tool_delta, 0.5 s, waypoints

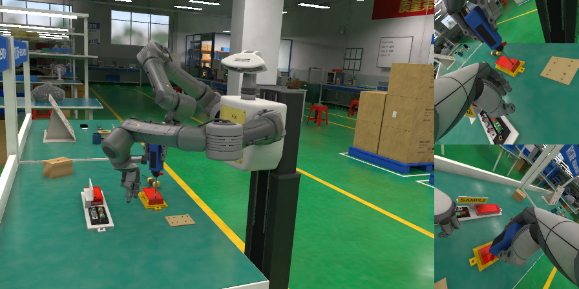R -209 373 1412, 2 100 -1, -88 2 48, 36, tips 14 23 133, 25 75 135, 7 76 135, -12 66 130. L -266 473 1253, 0 100 0, -7 0 -100, 28, tips 15 -28 135, 25 -73 135, 7 -73 135, -11 -43 71. Base. Camera 568, 1 21 98, 100 -6 0

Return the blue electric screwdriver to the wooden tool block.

R500500493500500491485t503537487i498477492m499488496r500501500 L500500500500500500499t500500500i500501500 B500500500
